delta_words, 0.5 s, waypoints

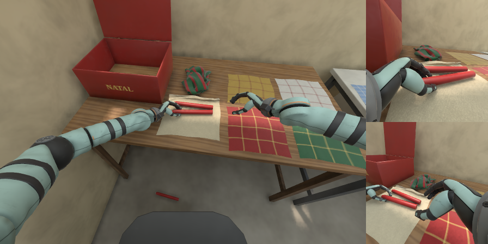R 202 433 403, -69 71 13, 5 -13 99, 42, tips 12 12 104, 18 66 105, 3 67 105. L -20 546 476, 83 56 8, -1 16 -99, 18, tips 13 -22 104, 18 -53 105, 3 -52 105. Base. Head 0 46. Camera 1362, 0 80 60, 100 0 0

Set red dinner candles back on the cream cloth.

R right 0 open 1t500499500i500500500m500500500 L right 8 up 39 near 2 tipaway 1 tipleft 14 close 15t501489497i500508497m500503499 B500500500
